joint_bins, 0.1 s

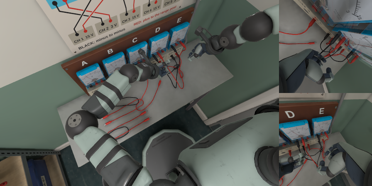R joints 158 25 28 138 36 -2 69, 420 -162 243, 12 56 -82, 53 -74 -42, 12, tips 14 22 91, 14 57 92, 5 36 62, -8 33 56. L joints 76 26 94 100 42 0 70, 468 -109 168, 7 -100 -6, -5 -6 100, 12, tips 14 -22 90, 15 -56 92, 5 -37 62, -8 -33 55. Torso joints 760. Base. Camera 195 201 762, 33 -18 -93, -49 -87 -1

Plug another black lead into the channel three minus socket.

128 128 128 128 128 128 129 37 128 128 128 128 128 128 128 128 128 128 128 128 128 129 128 129 128 128 128 36 128 128 128 128 128 128 128 128 128 128 128 128 128 127 129 130
